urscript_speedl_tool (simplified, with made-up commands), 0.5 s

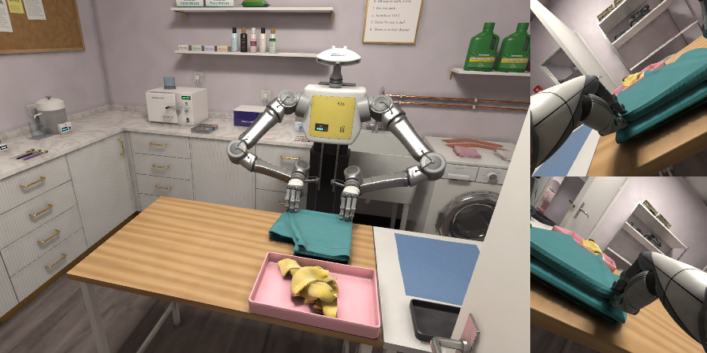R 135 675 1214, -16 81 -56, -23 -58 -78, 4, tips 16 34 135, 26 53 136, 8 55 137, -11 52 132. L 336 675 1154, -17 81 -56, 23 58 78, 3, tips 16 -37 135, 27 -55 136, 6 -56 137, -11 -52 132. Base. Camera 730, 1 40 92, 100 -2 0

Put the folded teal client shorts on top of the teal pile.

right: speedl(in_tool([0.001, -0.002, -0.009, 0.00, 0.00, 0.00]), a=5)
right: rq_move(254)
right: set_thumb([0.000, 0.000, 0.000])
right: set_index([0.000, 0.000, 0.000])
right: set_middle([0.000, 0.000, 0.000])
right: set_ring([0.000, 0.000, 0.000])
left: speedl(in_tool([0.001, 0.002, -0.009, 0.00, 0.00, 0.00]), a=5)
left: rq_move(255)
left: set_thumb([0.000, 0.000, 0.000])
left: set_index([0.000, 0.000, 0.000])
left: set_middle([0.000, 0.000, 0.000])
left: set_ring([0.000, 0.000, 0.000])
set_base([0.000, 0.000, 0.000])
